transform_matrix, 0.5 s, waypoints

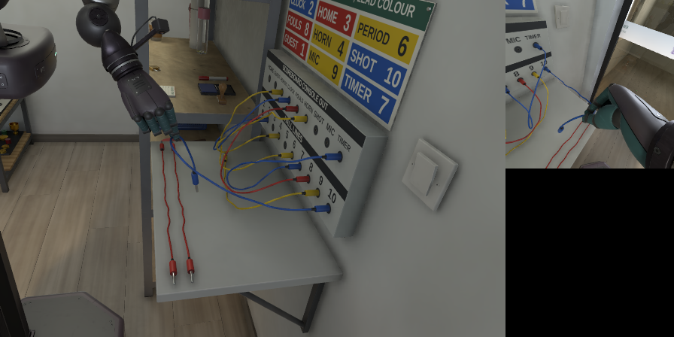R 401 -137 276, 40 14 -91, 32 -95 0, 0, tips 15 41 126, 16 55 126, 6 45 63, -10 43 56, -22 42 51. Base. Camera 350 -807 607, 28 81 -51, 96 -25 13
matrix: 0.860 0.323 0.396 0.401 0.292 -0.947 0.137 -0.137 0.419 -0.002 -0.908 0.276; gripper: 0.000; thumb: 0.015 0.041 0.126; index: 0.016 0.055 0.126; middle: 0.006 0.045 0.063; ring: -0.010 0.043 0.056; little: -0.022 0.042 0.051
base: 0.000 0.000 0.000

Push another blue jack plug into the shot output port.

matrix: 0.860 0.322 0.396 0.401 0.292 -0.947 0.137 -0.137 0.419 -0.002 -0.908 0.276; thumb: 0.016 0.058 0.120; index: 0.019 0.036 0.120; middle: 0.006 0.045 0.062; little: -0.022 0.041 0.051
